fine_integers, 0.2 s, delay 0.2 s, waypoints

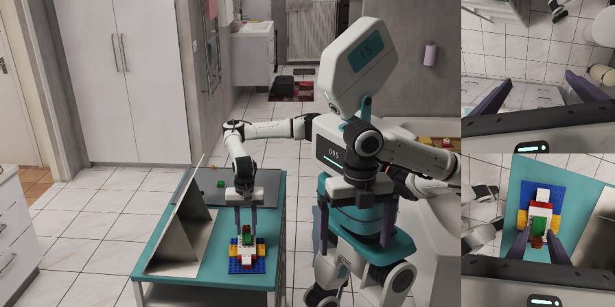R 420 -119 97, 0 0 -100, 88 -48 0, 42. L 420 421 400, 0 0 -100, -94 34 0, 128. Base. Camera 972 1015 1016, -37 -82 -44, -90 43 -6
42018,-11950,9656,27019,15992,23,4179,42023,42057,39961,-18048,25702,32,12800,0,0,0

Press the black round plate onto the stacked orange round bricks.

36800,-21153,12055,28190,13816,2,5053,42010,42053,39949,-18055,25717,60,12800,-2,-1,7
